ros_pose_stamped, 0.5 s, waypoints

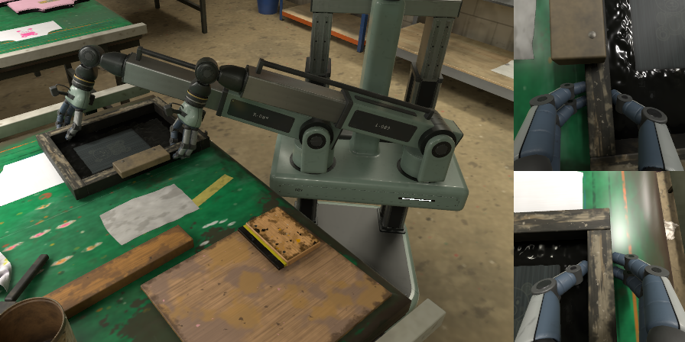R 176 -913 25, 37 -37 -85, -70 -71 0, 29, tips 0 -22 145, 12 24 146, -12 24 147. L 226 -559 25, 26 -36 -89, -78 -62 2, 27, tips 0 21 145, 12 -24 146, -12 -22 146. Camera 1244 -193 747, -79 -11 -60, -13 99 0
right_pose: {position: {x: 0.1761, y: -0.9134, z: 0.0250}, orientation: {x: 0.891, y: -0.364, z: 0.251, w: 0.103}}
right_gripper: {position: 0.0287}
right_thumb: {thumb_x: 0.0000, thumb_y: -0.0219, thumb_z: 0.1451}
right_index: {index_x: 0.0115, index_y: 0.0240, index_z: 0.1465}
right_middle: {middle_x: -0.0115, middle_y: 0.0239, middle_z: 0.1467}
left_pose: {position: {x: 0.2259, y: -0.5590, z: 0.0250}, orientation: {x: 0.878, y: -0.419, z: 0.203, w: 0.110}}
left_gripper: {position: 0.0272}
left_thumb: {thumb_x: 0.0000, thumb_y: 0.0212, thumb_z: 0.1451}
left_index: {index_x: 0.0115, index_y: -0.0240, index_z: 0.1464}
left_middle: {middle_x: -0.0115, middle_y: -0.0220, middle_z: 0.1462}

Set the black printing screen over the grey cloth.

right_pose: {position: {x: 0.1776, y: -0.9126, z: 0.0309}, orientation: {x: 0.892, y: -0.360, z: 0.251, w: 0.102}}
right_gripper: {position: 0.0108}
right_thumb: {thumb_x: 0.0000, thumb_y: 0.0065, thumb_z: 0.1299}
right_index: {index_x: 0.0115, index_y: -0.0027, index_z: 0.1360}
right_middle: {middle_x: -0.0115, middle_y: -0.0019, middle_z: 0.1364}
left_pose: {position: {x: 0.2260, y: -0.5580, z: 0.0318}, orientation: {x: 0.877, y: -0.422, z: 0.203, w: 0.110}}
left_gripper: {position: 0.0110}
left_thumb: {thumb_x: 0.0000, thumb_y: -0.0091, thumb_z: 0.1300}
left_index: {index_x: 0.0115, index_y: 0.0007, index_z: 0.1375}
left_middle: {middle_x: -0.0115, middle_y: 0.0016, middle_z: 0.1373}
